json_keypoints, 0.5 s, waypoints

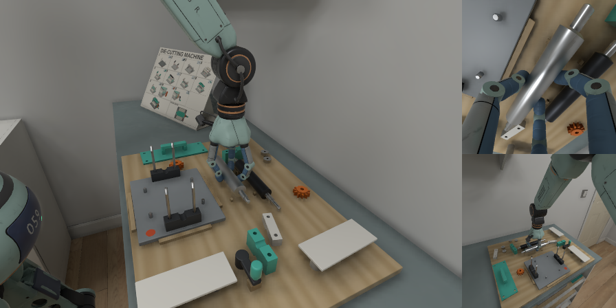R 518 -54 906, 0 0 -100, 100 0 0, 39, tips 0 -24 152, 25 15 147, -25 15 146. Base. Camera 307 -504 1237, 37 79 -49, 91 -41 3
{"arm": {"points": [517.8, -53.8, 1026.3, 488.5, -53.8, 906.3, 547.2, -54.0, 906.3], "thumb": [0.0, -23.6, 152.2], "index": [24.8, 15.3, 146.7], "middle": [-24.9, 15.3, 146.3]}, "base": [0.0, 0.0, 0.000]}

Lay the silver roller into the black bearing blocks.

{"arm": {"points": [411.8, -53.3, 1102.9, 390.0, -53.6, 982.9, 433.9, -53.6, 982.9], "thumb": [0.0, -6.5, 146.5], "index": [22.8, 5.4, 144.4], "middle": [-22.9, 5.5, 144.0]}, "base": [-0.3, -0.2, 0.000]}
